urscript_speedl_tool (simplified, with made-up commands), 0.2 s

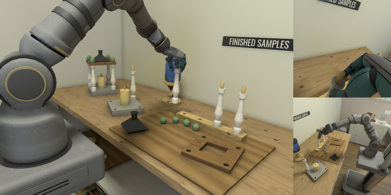R 129 155 879, 13 89 43, 96 -1 -28, 12, tips 13 22 104, 12 56 105, 6 38 52. Base. Camera 1199, 1 30 95, 100 -2 0

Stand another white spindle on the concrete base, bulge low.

speedl(in_tool([0.041, -0.232, 0.040, 0.18, -0.02, -0.37]), a=5)
rq_move(255)
set_thumb([0.000, 0.000, 0.000])
set_index([0.000, 0.000, 0.000])
set_middle([0.000, 0.000, 0.000])
set_base([0.000, 0.000, 0.00])
